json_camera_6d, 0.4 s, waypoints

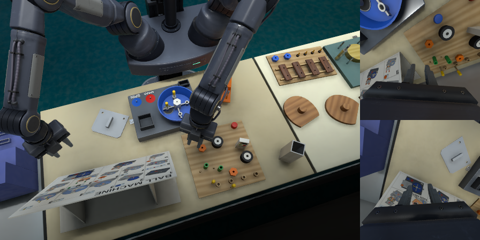R -390 96 760, 1 41 91, 71 -65 29, 41. L 51 81 816, -8 60 79, 94 31 -14, 25. Base. Camera 913, 0 -41 -91
{"right": {"position": [-0.390, 0.096, 0.760], "rotation": [-0.709, -0.640, 0.295, 0.705, -0.648, 0.288], "gripper": 0.041}, "left": {"position": [0.051, 0.081, 0.816], "rotation": [0.335, -0.734, 0.591, 0.939, 0.314, -0.142], "gripper": 0.025}, "base": [0.000, 0.000, 0.000]}

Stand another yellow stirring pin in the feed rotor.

{"right": {"position": [-0.390, 0.096, 0.760], "rotation": [-0.709, -0.641, 0.295, 0.705, -0.648, 0.287], "gripper": 0.041}, "left": {"position": [0.101, 0.166, 0.800], "rotation": [0.278, -0.746, 0.605, 0.958, 0.258, -0.122], "gripper": 0.025}, "base": [0.000, 0.000, 0.000]}
